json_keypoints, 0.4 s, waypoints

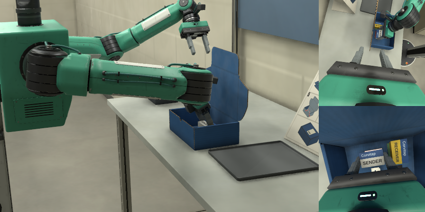R 654 36 40, 41 2 -91, 3 -100 -1, 68. L 707 223 280, 2 -61 -79, -100 -1 -2, 50. Base. Camera -36 -1608 602, 28 92 -27, 95 -30 -3
{"right": {"points": [604.5, 33.9, 148.8, 652.8, 80.0, 39.8, 655.6, -7.8, 39.3]}, "left": {"points": [704.5, 296.8, 374.5, 671.7, 222.7, 279.3, 741.9, 223.5, 280.4]}, "base": [0.0, 0.0, 0.000]}

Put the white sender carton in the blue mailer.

{"right": {"points": [604.9, 33.6, 137.8, 652.4, 85.7, 28.8, 655.5, -13.1, 27.8]}, "left": {"points": [704.4, 297.2, 374.4, 671.6, 223.2, 279.2, 741.8, 224.0, 280.3]}, "base": [0.1, -0.1, 0.000]}
